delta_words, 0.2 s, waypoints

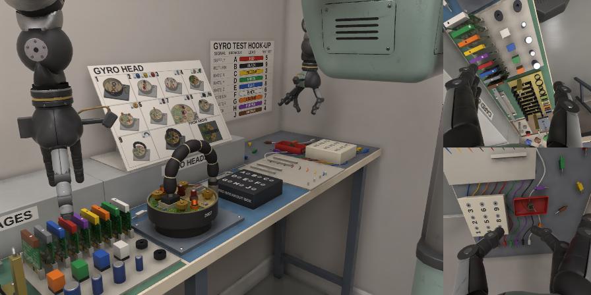R 324 250 1387, -2 100 3, -76 -3 65, 45, tips 0 -32 145, 23 102 129, 0 31 146, -23 101 131. L -264 244 576, 1 100 1, 38 1 -93, 126, tips 0 75 145, 23 -73 147, 0 -74 147, -23 -74 147. Base. Camera 427, 0 28 96, 100 0 0

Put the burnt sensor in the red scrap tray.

R right 11 up 19 near 10 tipnear 2 tipright 2 open 1t500500500i500499500m500501500r500503497 L right 0 tipaway 0t500500501i500500500m500500500r500501500 B500500500
